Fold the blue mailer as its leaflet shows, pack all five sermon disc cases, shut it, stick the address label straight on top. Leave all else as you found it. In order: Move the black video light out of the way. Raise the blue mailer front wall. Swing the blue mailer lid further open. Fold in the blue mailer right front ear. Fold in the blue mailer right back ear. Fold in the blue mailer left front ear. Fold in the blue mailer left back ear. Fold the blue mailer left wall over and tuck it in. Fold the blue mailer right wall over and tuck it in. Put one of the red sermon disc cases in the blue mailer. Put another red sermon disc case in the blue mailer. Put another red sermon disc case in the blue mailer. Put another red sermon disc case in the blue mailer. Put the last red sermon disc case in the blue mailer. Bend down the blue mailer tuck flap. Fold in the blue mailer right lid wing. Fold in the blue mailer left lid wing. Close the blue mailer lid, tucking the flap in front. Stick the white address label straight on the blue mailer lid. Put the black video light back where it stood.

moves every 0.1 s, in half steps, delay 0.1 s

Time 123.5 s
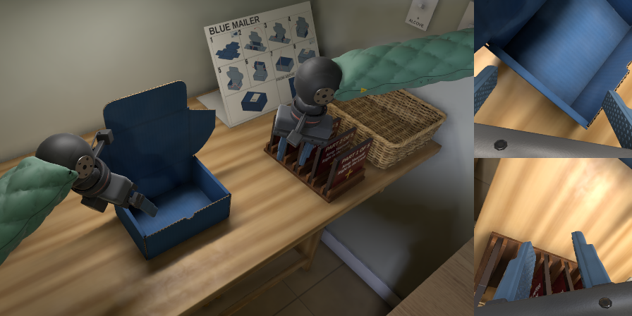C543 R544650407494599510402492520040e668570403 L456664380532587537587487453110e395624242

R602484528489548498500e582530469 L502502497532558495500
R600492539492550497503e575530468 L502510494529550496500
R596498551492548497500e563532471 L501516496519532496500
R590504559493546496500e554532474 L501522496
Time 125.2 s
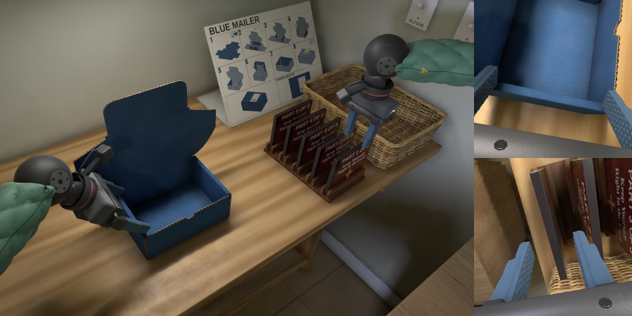C543 R583652427500600500436500577043e702585388 L457668380551576539561500421110e397636236

R499516497500500500460
R498496496502500501461
R498496496
hold
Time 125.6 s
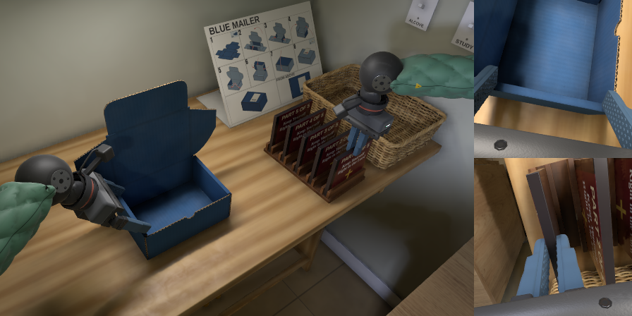C543 R583660427500600500436500577010e702586388 L458668380551576539561500421110e397636236

R499490497
R499452497e495504504
R493414493
R470410473502500501500
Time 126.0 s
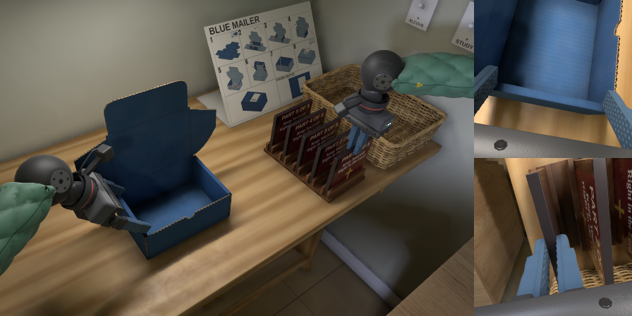C543 R583656427500600501436499577009e703587388 L458668380551576539561500421110e397636236

R446426451505500503500
R431448434508502506500
R430458426510502510500e459466521
R434472419517502514500
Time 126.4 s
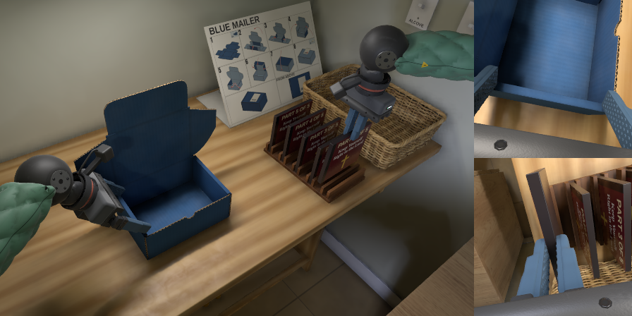C543 R573641418497600504437495577009e698583390 L458668380551576539561500421110e397636236

R439482415522504517500
R437492414523504520500
R430494421524504521500e453474523
R417496437522502517500e426462534
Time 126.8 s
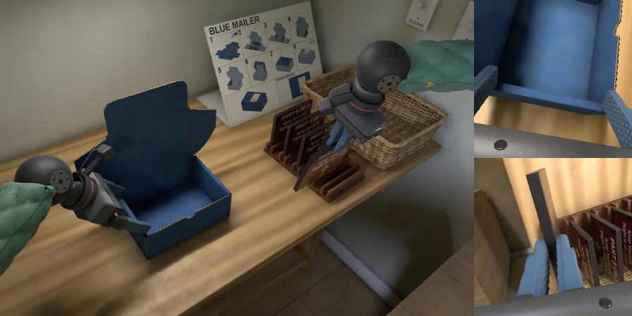C543 R560637401486597519440477577009e693578393 L458668380551576539561500421110e397636237

R403498454517500514500e401456542
R395504477512500511500e388462545
R391504494512500511500e380468542
R392504499512500511500e379474536
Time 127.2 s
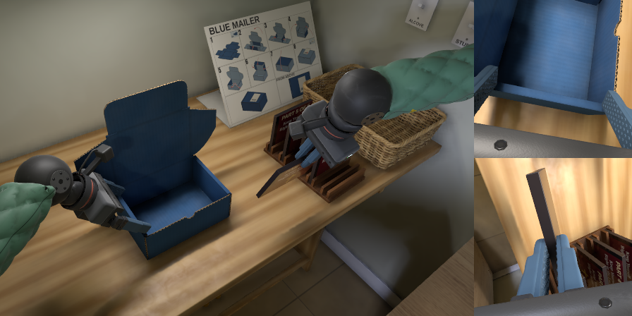C543 R540638392476592532444461573009e675570400 L458668380551576539561500421110e397636237

R389504500512500511500e377478532
R391502501510500510500e380484527
R388502501513500509500e377490525
R390502502513500509500e378494519
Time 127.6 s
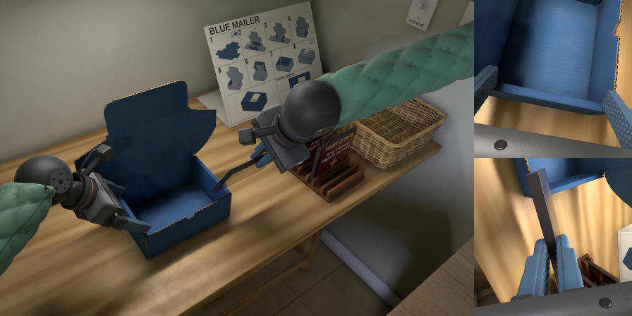C543 R517639392471587539447451570009e651564407 L458668380551576539561500421110e397636237

R392506502513500509500e386498515
R394504503510500510500e383504508
R393510505510500510500e389508507
R409532506510498507500e399526506
